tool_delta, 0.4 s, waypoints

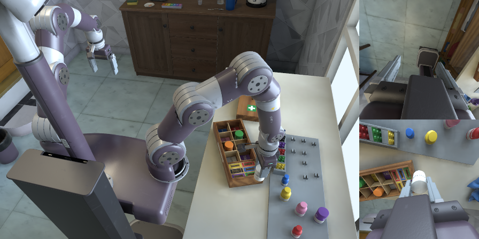R 251 893 579, 0 100 0, 11 0 -99, 39. L -391 707 1024, 0 100 0, 97 0 -26, 94. Base. Camera 1045, -5 72 69, 100 7 0

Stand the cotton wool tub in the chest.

R433354519501500498490 L500500500500500500500 B500500500
